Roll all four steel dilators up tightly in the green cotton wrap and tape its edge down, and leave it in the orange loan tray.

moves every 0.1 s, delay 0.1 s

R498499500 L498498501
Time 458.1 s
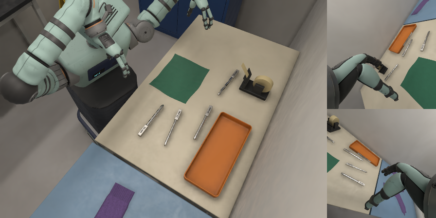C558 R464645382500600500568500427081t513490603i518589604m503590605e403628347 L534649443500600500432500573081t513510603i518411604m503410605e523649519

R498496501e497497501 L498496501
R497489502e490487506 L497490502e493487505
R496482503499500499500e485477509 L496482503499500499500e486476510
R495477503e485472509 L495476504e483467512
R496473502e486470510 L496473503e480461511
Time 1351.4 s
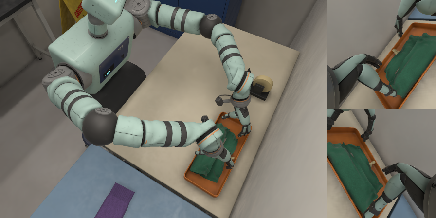C558 R547700323477597506593524473081t510476596i518594602m504596604e463628318 L567698355475596508432476569075t513504605i518417605m503417605e546653441

R506513510
R504513506t501500500
R502509504
hold
Rt501500500
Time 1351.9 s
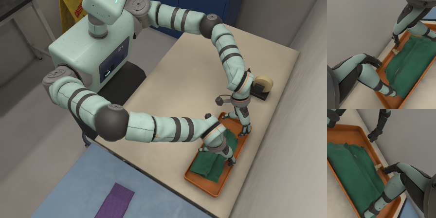C558 R550707327476597504593524472081t511476596i518594602m504596604e469631322 L567698355475596508432476569075t513504605i518417605m503417605e546653441

hold
hold
R499502501499500500500
R499507502496500501500t501500500
R499509504495500502500
R499509504495500502500
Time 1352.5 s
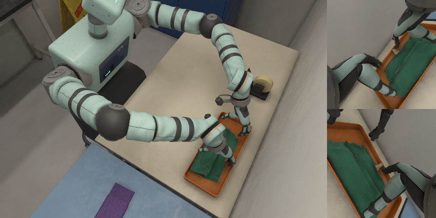C558 R550708327475597501593524472081t512476596i518594602m504596604e470631323 L567698355475596508432476569075t513504605i518417605m503417605e546653441

R499509503495500501500
R499509503497500501500
R498507503
R496504504500500501500
R494501505500500502500
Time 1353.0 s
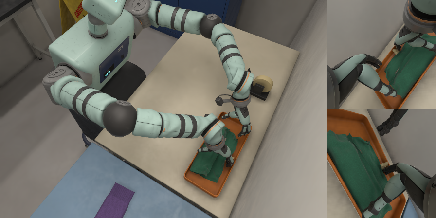C558 R550714329473596495592524470081t513476596i518594602m504596604e474633326 L567698355475596508432476569075t513504605i518417605m503417605e546653441

R493498505500500502500
R492498505501500502500
R492498506501500503500m500499501
R494498505
Rm500498502
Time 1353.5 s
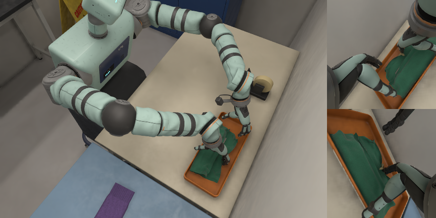C558 R546714331469595495591528470081t513476596i518594602m503598604e473631326 L567698355475596508432476569075t513504605i518417605m503417605e546653441

Rm501497502
Rm501496501
hold
Rm501499500
R499499500m501500499
R501499499m501501498
R503500498500500499500m500503498
